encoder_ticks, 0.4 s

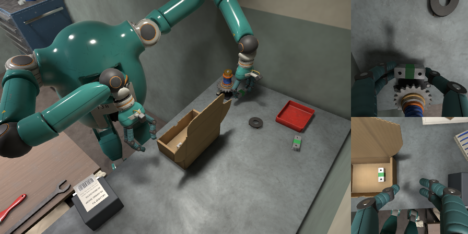R joints 95 33 -64 115 -110 95 -10, 413 37 1007, 36 12 -93, 33 -94 1, 41, tips 0 -30 146, 12 29 147, -12 29 147. L joints 45 115 -62 109 -74 58 -75, 311 539 905, 1 0 -100, 13 -99 0, 56, tips 0 37 145, 12 -35 147, -12 -35 147. Torso joints 473. Base. Camera 903 -45 1614, -64 26 -72, 47 88 -10
3126,2427,1318,3360,799,3124,1932,41,0,-30,146,12,29,147,-12,29,147,2560,3355,1340,3285,1210,2712,1191,56,0,37,145,12,-35,147,-12,-35,147,473,0,0,2048

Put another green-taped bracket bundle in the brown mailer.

3125,2428,1318,3360,799,3123,1931,41,0,-29,146,12,28,147,-12,28,147,2601,3398,1418,3370,1231,2796,1291,41,0,7,137,12,-11,141,-12,-10,141,473,0,0,2048
